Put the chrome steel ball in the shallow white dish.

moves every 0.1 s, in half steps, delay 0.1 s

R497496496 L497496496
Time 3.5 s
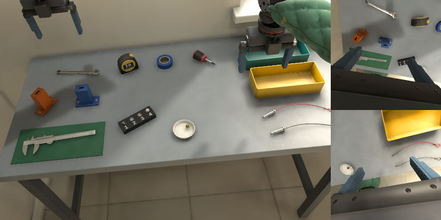C552 R556650400500600500600500506110e607596283 L413628427500600500600500506110e313581347

R481498496500498500500
R456500492500494500500
R427502490500490500500
R406504488500486500500 L498498498
R393506484500486500500
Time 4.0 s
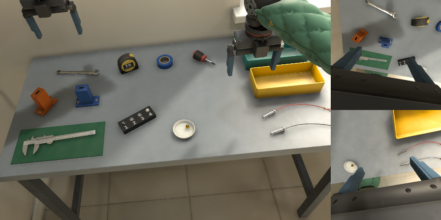C552 R546651399500600500599500511110e605598286 L413628427500600500600500506110e313581347

R387506484500486500500
R383506484500486500500
R385506486500486500500 L499496496
R383508484500486500500
R383508484500486500460e441550554
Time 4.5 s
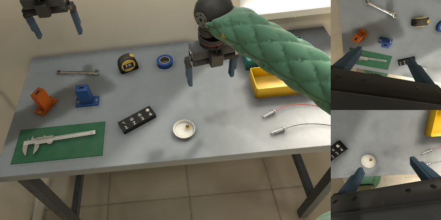C552 R517653396500600500597500523110e597606295 L413628427500600500600500506110e313581347

R380510483500486500460e437552553
R385512484500486500460e435548554
R387512486500486500460e433544552
R383516484500486500460
R383520484500486502473
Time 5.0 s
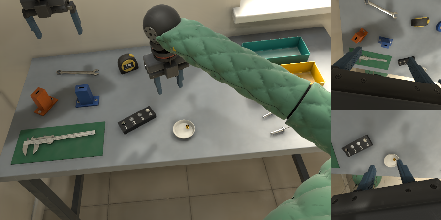C552 R488657392500600500593500536041e583617307 L413628427500600500600500506110e314581347

R387526484500486500500e436512559
R391532485500486500500e438508557
R395538486502486500500
R407550486500486502500
R426554488500488502500
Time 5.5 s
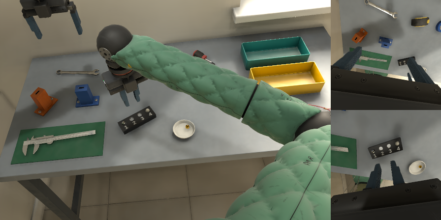C552 R460666389501600500588500547024e567622320 L413628427500600500600500506110e314581347

R454554493500490500500
R475546495500492500500
R489530496500494500500
R495512497
hold
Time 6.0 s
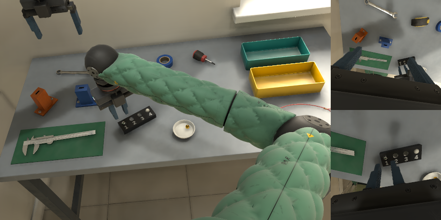C552 R451678388500600499584500553024e559628323 L413628427500600500600500506110e314581347

hold
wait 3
R499494496
hold
hold
R498496498
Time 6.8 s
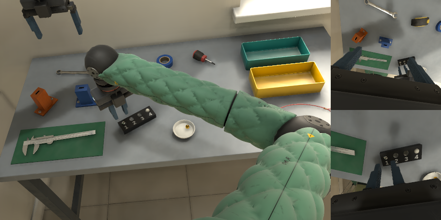C552 R451678388500600500584500554024e559628322 L413628427500600500600500506110e314581347

hold
R498500498
R498524498
R498550498e484524493
R498552498e484526491
R498536498e485520495
R500520498
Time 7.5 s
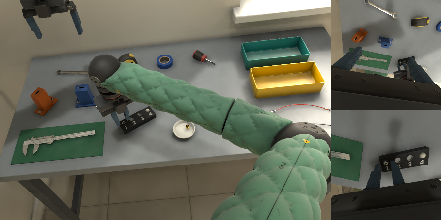C552 R451687388500600499584500554024e558631321 L413628427500600500600500506110e314581347

R500512498
R500506498
hold
hold
R498496500502500500476
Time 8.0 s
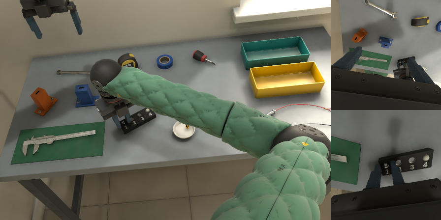C552 R451690388500600499584500554024e557633320 L413628427500600500600500506110e314581347

hold
hold
R499498496
hold
hold
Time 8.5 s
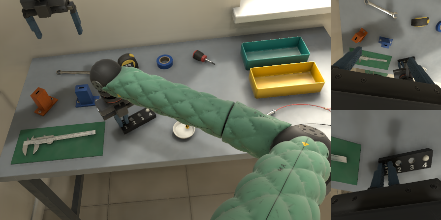C552 R451690388500600500584500554011e557633320 L413628427500600500600500506110e314581347

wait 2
R498482498
R502466498
R512452498500510500500
R527448493500522500500
R551452488498532500500
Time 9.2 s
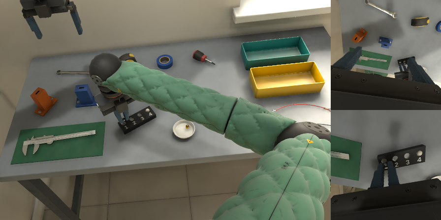C552 R453683388500600500587500550010e559631320 L413628427500600500600500506110e314581347

R572458484500538500500e547490468
R586468481500540500500e555490457
R592476480500540500500e556488452
R594486481500540500500
R592496480500540498500
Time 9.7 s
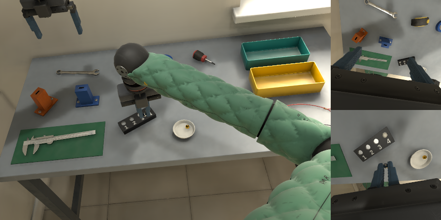C552 R473675384500600500598500518010e573626310 L413628427500600500600500506110e314581347

R590504480500540498500
R588512481500540500500
R578522483500538500500
R560530486500534500500
R535534491500528500500
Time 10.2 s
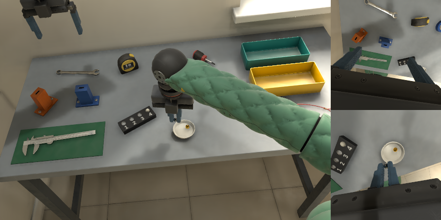C552 R495678380500600500599500483010e588621296 L413628427500600500600500506110e314581347

R515530495500522500500
R505518497
R500502498500504498500
R500496498
hold
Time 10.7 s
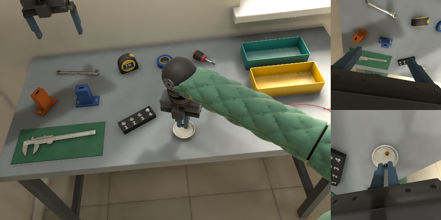C552 R499684379500600500595500470010e590622292 L413628427500600500600500506110e314581347

R500498498
R497508496e488518502
R495520495
R495528493
R497526495
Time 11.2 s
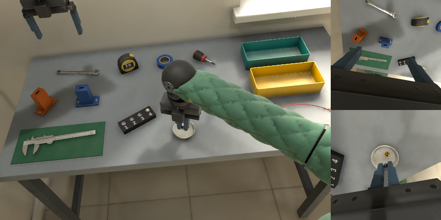C552 R498687378500600500595500470010e589624291 L413628427500600500600500506110e314581347

R499520496
R500512500
hold
hold
R497496496
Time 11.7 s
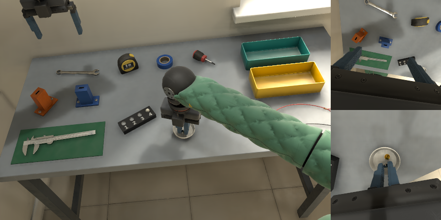C552 R498691378500600500595500470010e589625290 L413628427500600500600500506110e314581347

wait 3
R500498498500500500510
R500498498500500500507
hold
R498496498
R498486498
R498470498
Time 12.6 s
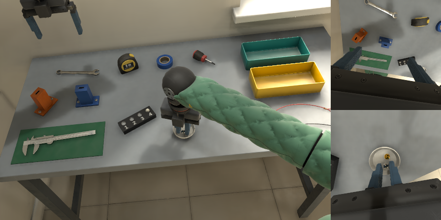C552 R498692378500600499595500470017e589625290 L413628427500600500600500506110e314581347

R500448498
R500430498
R498418498500500500540
R498414498500500500540
R498422498500500500540
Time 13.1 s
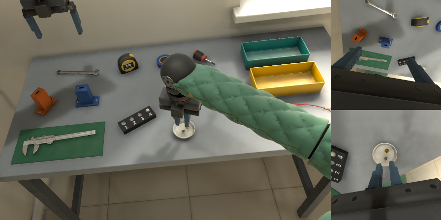C552 R498678378500600500595500470017e591621292 L413628427500600500600500506110e314581347

R500436498500500500537
R498458498
R498480498
hold
hold
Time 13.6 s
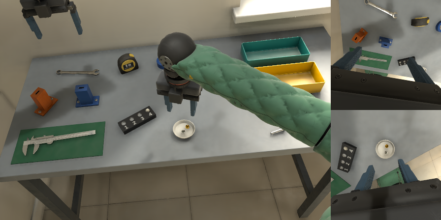C552 R498665378500600500595500470057e592616294 L413628427500600500600500506110e314581347

hold
hold
hold
hold
hold
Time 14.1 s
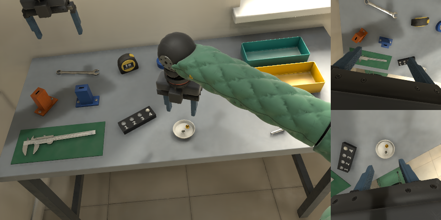C552 R498665378500600500595500470060e592616294 L413628427500600500600500506110e314581347

hold
hold
hold
hold
hold
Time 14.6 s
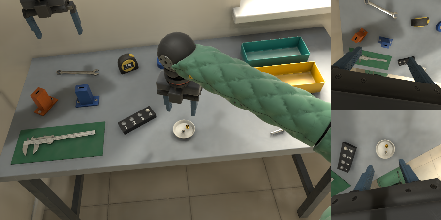C552 R498665378500600500595500470060e592616294 L413628427500600500600500506110e314581347

done
